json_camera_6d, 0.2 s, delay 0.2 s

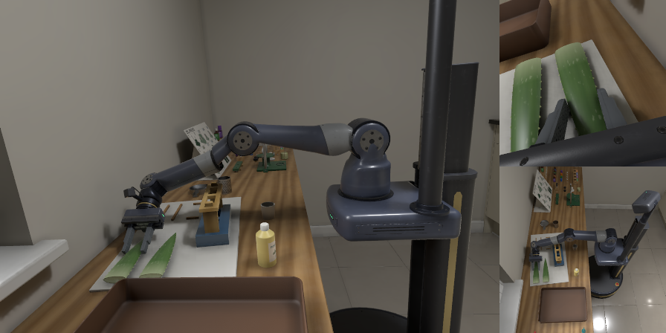R -318 228 819, -2 73 -68, -99 6 10, 42. Base. Camera 1233, -8 -97 -24
{"arm": {"position": [-0.318, 0.228, 0.819], "rotation": [-0.113, -0.679, -0.726, -0.993, 0.063, 0.096], "gripper": 0.042}, "base": [0.000, 0.000, 0.000]}

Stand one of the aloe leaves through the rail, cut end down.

{"arm": {"position": [-0.319, 0.220, 0.817], "rotation": [-0.111, -0.683, -0.722, -0.994, 0.060, 0.096], "gripper": 0.040}, "base": [0.000, 0.000, 0.000]}
